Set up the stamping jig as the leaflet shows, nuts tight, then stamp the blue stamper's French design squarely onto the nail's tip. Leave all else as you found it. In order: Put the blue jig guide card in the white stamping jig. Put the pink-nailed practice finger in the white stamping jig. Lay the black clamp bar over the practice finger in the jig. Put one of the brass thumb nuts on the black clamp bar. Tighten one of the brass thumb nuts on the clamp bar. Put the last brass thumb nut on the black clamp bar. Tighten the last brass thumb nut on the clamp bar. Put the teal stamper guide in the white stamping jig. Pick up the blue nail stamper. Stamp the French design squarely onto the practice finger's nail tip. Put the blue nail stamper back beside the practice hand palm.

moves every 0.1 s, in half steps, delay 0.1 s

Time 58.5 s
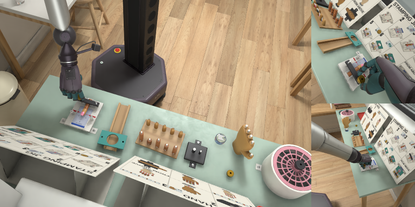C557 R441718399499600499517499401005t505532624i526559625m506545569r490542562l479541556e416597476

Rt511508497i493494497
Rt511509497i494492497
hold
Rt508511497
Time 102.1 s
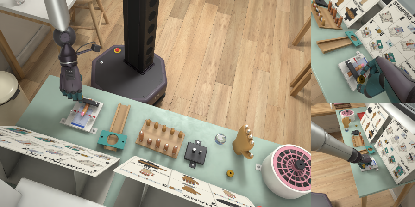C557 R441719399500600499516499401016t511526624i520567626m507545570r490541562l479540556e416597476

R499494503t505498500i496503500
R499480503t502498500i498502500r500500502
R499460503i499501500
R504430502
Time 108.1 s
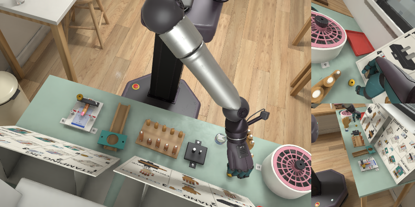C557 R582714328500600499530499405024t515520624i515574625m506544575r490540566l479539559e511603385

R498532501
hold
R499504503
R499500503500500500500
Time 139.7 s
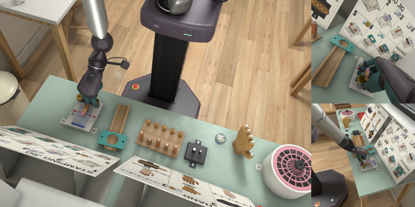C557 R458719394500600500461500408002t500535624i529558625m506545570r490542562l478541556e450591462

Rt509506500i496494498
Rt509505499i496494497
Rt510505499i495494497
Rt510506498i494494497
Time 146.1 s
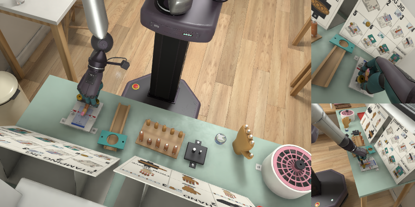C557 R458719394500600500461500408006t504533624i524561625m506545570r490542562l478541556e450591462

Rt511508497i494492497
Rt510509497i495491497
Rt509510497
Rt502499500i498502500
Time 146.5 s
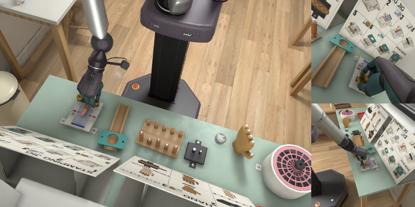C557 R457719394500600500461500408010t513530624i516564625m506545570r490542562l478541556e450591462

Rt501496500i500504500
Rt499496500i501504500
Rt495498500i506502500
Rt489502500i511498500
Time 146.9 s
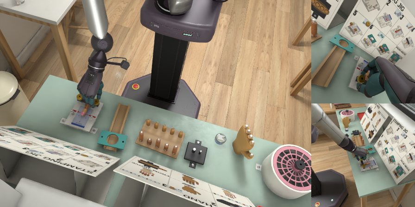C557 R458719394500600500461500408015t514526624i516568625m506545570r490542562l478541556e450591462

Rt485506500i513494500
Rt489508500i510492500
Rt496508499i503492499
Rt504510499i497491498
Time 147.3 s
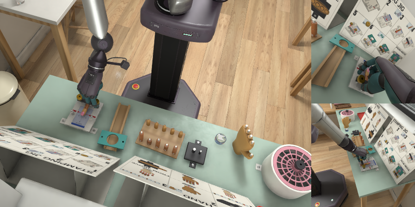C557 R458719394500600500461500408007t499532624i530562626m506545570r490542562l478541556e450591462

Rt508510499i494490497
Rt509506500i495493498
hold
Rt509505499i496494498
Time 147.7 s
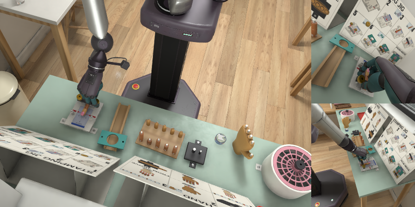C557 R458719394500600500461500408002t502535624i527559625m506545570r490542562l478541556e450591462

Rt510505499i495494498
Rt511506498i494494497
Rt511506498i493494497
Rt511508498i494493497
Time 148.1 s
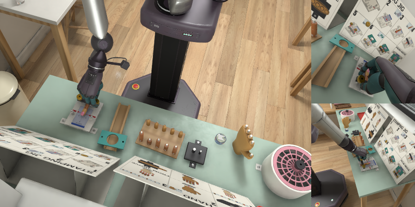C557 R458719394500600500461500408007t505532624i523562626m506545570r490542562l478541556e450591462

Rt511509497i495492497
Ri497491497
Rt503499500i497500500
Rt502497500i499503500
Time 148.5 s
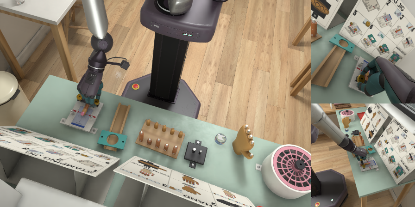C557 R457719394500600500461500408010t514530624i516564625m506545570r490542562l478541556e450591462

Rt501495500i500504500
Rt497497499i503503499
Rt491500500i509500500
Rt486505500i513496500
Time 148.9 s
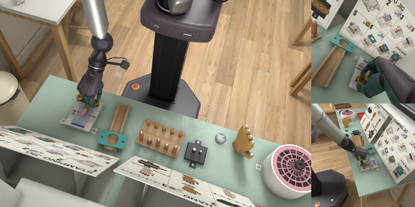C557 R458719394500600500461500408016t513526624i517568625m506545570r490542562l478541556e450591462

Rt487508500i513493500
Rt493508500i507492500
Rt501509500i499491499
Rt507510499i494490498
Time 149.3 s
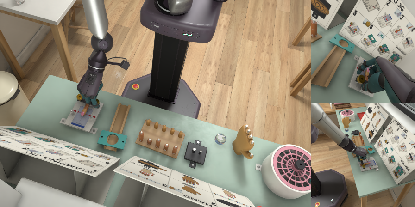C557 R458719394500600500461500408005t499533624i531561625m506545570r490542562l478541556e450591462

Rt509510498i494490497
Rt509506499i496493498
Rt509505499i496494497
Rt510505499i495494497
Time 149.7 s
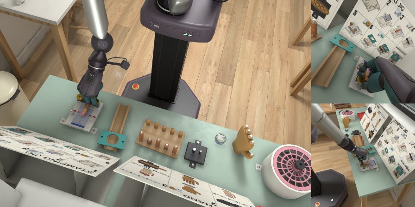C557 R458719394500600500461500408002t502535624i528559625m506545570r490542562l478541556e450591462

Ri494494497
Rt511506498i494494497
Rt511507498i493493497
Rt511508497i494492497
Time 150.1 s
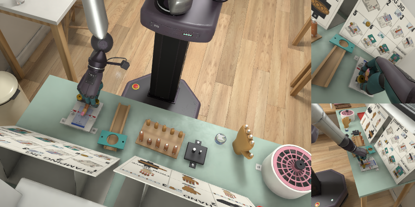C557 R458719394500600500461500408007t506531624i522562625m506545570r490542562l478541556e450591462

Rt510509497i495491497
hold
Rt502498500i498502500
Rt501496500i500505500
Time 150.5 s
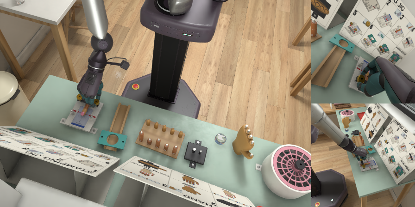C557 R457719394500600500461500408010t514529624i515564625m506545570r490542562l478541556e450591462

R503498501t499496500i502504500
Rt494498500i507502500
Rt488503500i512497500
Rt485507500i513494500
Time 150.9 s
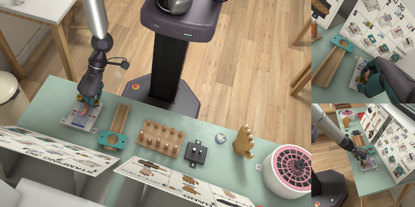C557 R458719394500600500461500408016t511526624i520568625m506545570r490542562l478541556e450591462

Rt490508500i509492500
Rt498509499i502492499
Rt505510499i496490498
Rt508510499i494490498
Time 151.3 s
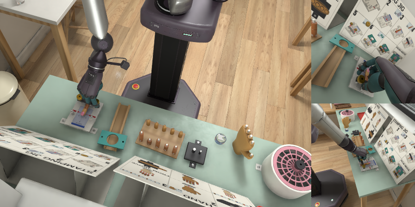C557 R458719394500600500461500408003t500535624i530559625m506545570r490542562l478541556e450591462

Rt509506500i495493498
Ri496494498
Rt509506499i495494497
Rt510506498i495494497
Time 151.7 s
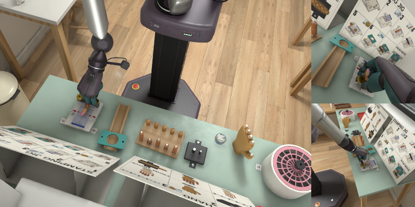C557 R458719394500600500461500408003t502535624i527559625m506545570r490542562l478541556e450591462

Rt511506498i494494497
Rt512507498i494494497
Rt512508497i494493497
Rt511509497i495492497
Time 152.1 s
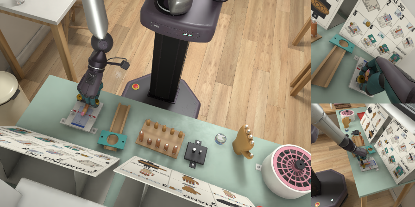C557 R458719394500600500461500408009t508531624i521563625m506545570r490542562l478541556e450591462

hold
Rt503499500i498501500
Rt501496500i499504500
Ri500505500
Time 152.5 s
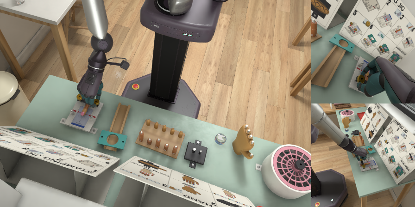C557 R457719394500600500461500408012t514528624i516565625m506545570r490542562l478541556e450591462

Rt496498500i504503500
Rt490501500i510499500
Rt486505500i513495500
Rt487508500i511493500
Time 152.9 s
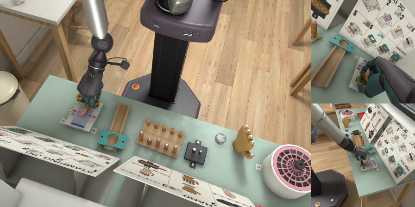C557 R458719394500600500461500408015t508526624i522567625m506545570r490542562l478541556e450591462

Rt495509500i505492500
Rt503510499i499491498
Rt508511499i494489498
Rt510507499
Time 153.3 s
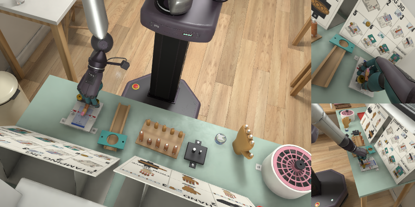C557 R458719394500600500461500408001t500535624i529558625m506545570r490542562l478541556e450591462

Ri495494498
Rt509506499
Rt509506499i495494497
Rt511506498i495494497
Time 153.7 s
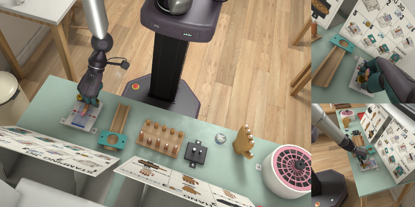C557 R458719394500600500461500408003t502534624i526559625m506545570r490542562l478541556e450591462

Rt512506498i494494497
Rt512507497i494493497
Rt511509497i494492497
Rt509510497
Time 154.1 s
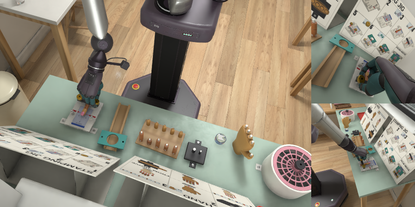C557 R457719394500600500461500408009t510530624i519563625m506545570r490542562l478541556e450591462

Rt504500500i497501500
Rt502498500i499503500
Rt501496500i499505500
Rt498497500i502503500
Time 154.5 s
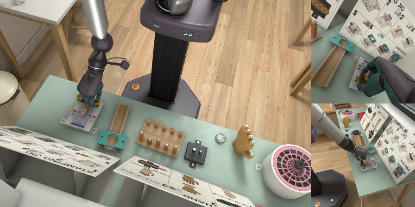C557 R458719394500600500461500408013t514528624i516566625m506545570r490542562l478541556e450591462

Rt492499500i507501500
Rt487504500i512496500
Rt486507500i513493500
Rt492508500i509492500
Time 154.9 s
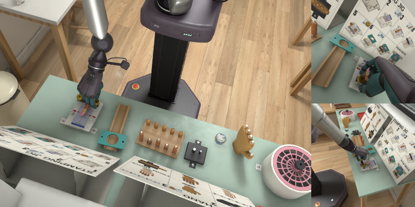C557 R458719394500600500461500408014t504527624i525566626m506545570r490542562l478541556e450591462

Rt500509499i501492499
Rt507511499i496490498
Rt509510499i494490497
Rt508506500i495494498
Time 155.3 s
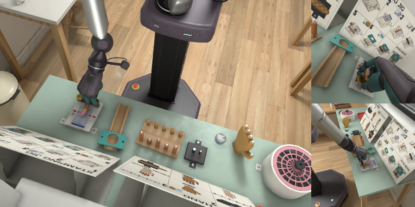C557 R458719394500600500461500408001t501535624i529558625m506545570r490542562l478541556e450591462

Rt508506500
Rt509506499i495495498
Rt510506498i494495497
R501500502t511506498i494494497
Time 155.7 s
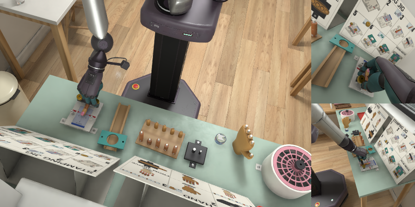C557 R458719394500600500461500408004t503534625i526560626m506545570r490542562l478541556e450591462

Rt512507497i494493497
Rt512508497i495492497
Rt511509497i495492497
hold
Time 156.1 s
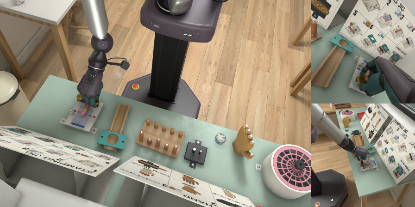C557 R458719394500600500461500408010t509530624i518563625m506545570r490542562l478541556e450592462

Rt505499500i498502500
Rt504496500i500505500
Rt502496500
Rt495498500i505502500
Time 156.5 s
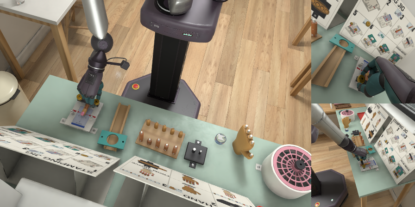C557 R458719394500600500461500408014t514527624i516567625m506545570r490542562l478541556e450592462

Rt489502500i510498500
Rt486506500i514494500
Rt489508500i510492500
Rt496509500i504492499
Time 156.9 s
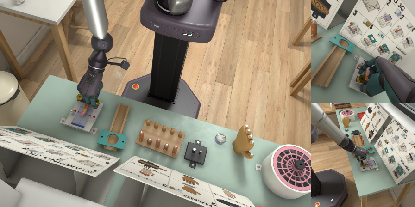C557 R458719394500600500461500408011t502529624i528565625m506545570r490542562l478541556e450591462

Rt504510499i497491498
Rt508511499i494490498
Rt509506500i495493499
Rt509505500i496494498
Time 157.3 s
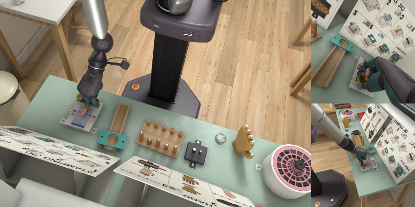C557 R458719394500600500461500408000t500536624i528558625m506545570r490542562l478541556e450591462

Rt510505499i496494497
Rt510505499i495495497
Rt512505498i494495497
Rt512506498i493494497
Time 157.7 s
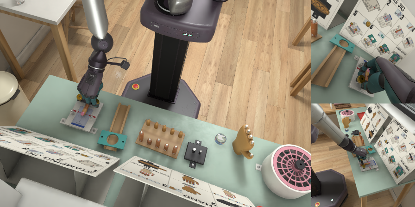C557 R458719394500600500461500408004t502534624i525560625m506545570r490542562l478541556e450591462

Rt513507498i494494497
Rt513508498i494493497
Rt512508498i496492498
Rt509508498i498492498
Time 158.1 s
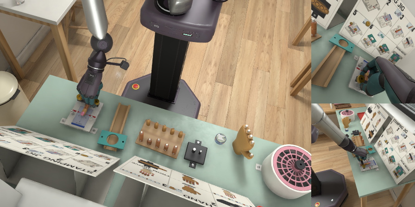C557 R457719394499600500461500408008t507532623i517563625m506545570r490542562l478541556e450592462

Rt508502499i499497499
Rt507495501i500504500
Rt506494501i500505500
hold
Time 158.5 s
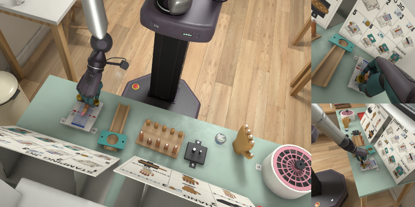C557 R457719394500600500461500408012t512528624i515566625m506545570r490542562l478541556e450592462

hold
hold
hold
Rm500500501
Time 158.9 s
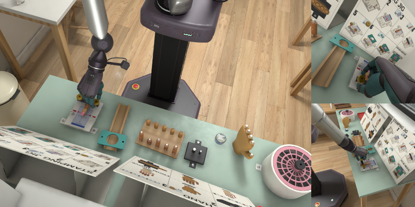C557 R458719394500600500461500408016t514526624i515568625m506545570r490542562l478541556e450591462

Rt501499500m500500502r500500502l500499502
Rm500500502l501498503
Rt501505500i500496500m500499503r500498504l501498503
Rl501499502
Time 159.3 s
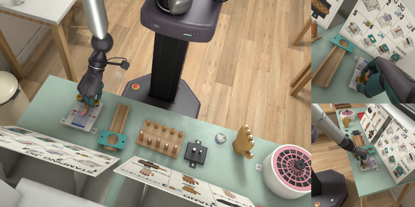C557 R458719394500600500461500408017t515525624i515569625m506545572r490542564l478539558e450591462

Ri500496500m500499502
Rt500499500i500495500
Rt500503499i500496499
Rt501508498i501492498m500500498r500501498l500501498
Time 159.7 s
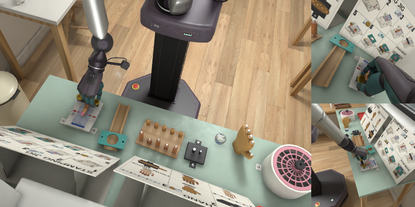C557 R458719394500600500461500408012t515528625i515565626m506543574r490540566l479539559e450591462

Rt501513497i502490497m500500497r500500497l501500497
Rm500500497
Ri501489497m500500497r500500497l501500497
Rm500500497r500500497
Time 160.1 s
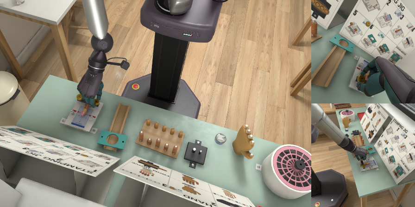C557 R458719394500600500461500408010t515530624i516564625m506543571r491540563l479539557e450591462

Rm500500497l500500498
Rm500500497r500500497l500500498
hold
Rm500500497r499500497l500501498
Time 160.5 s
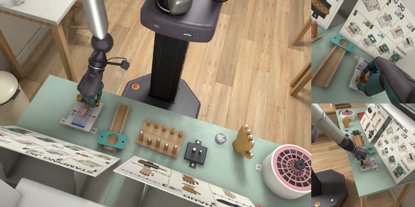C557 R458719394500600500461500408010t515529624i515564625m507544568r491540560l479539554e450591462

hold
Rm500500497r500501498l500501498
hold
hold
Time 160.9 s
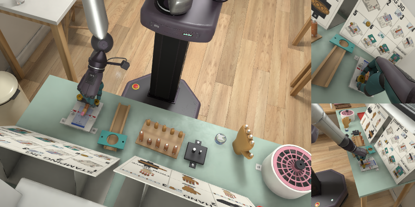C557 R458719394500600500461500408010t515529624i515564625m507544564r490540557l479540552e450591462

Rm500501499r499501499l500501499
hold
hold
Rt501507498i501493498m500499501r500499501l500499501
